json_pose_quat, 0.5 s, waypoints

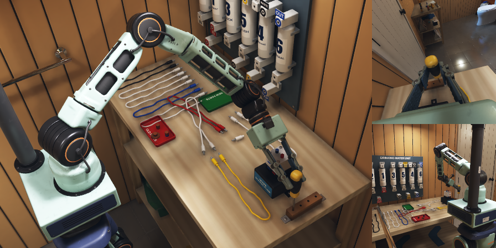R 551 -314 1018, 0 -84 -55, -100 0 0, 32. Base. Camera -26 -881 2037, 30 65 -70, 86 -50 -9
{"arm": {"position": [0.551, -0.314, 1.018], "rotation": [0.338, 0.622, -0.622, 0.336], "gripper": 0.032}, "base": [0.000, 0.000, 0.000]}

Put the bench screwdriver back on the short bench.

{"arm": {"position": [0.551, -0.313, 1.061], "rotation": [0.338, 0.622, -0.622, 0.335], "gripper": 0.000}}
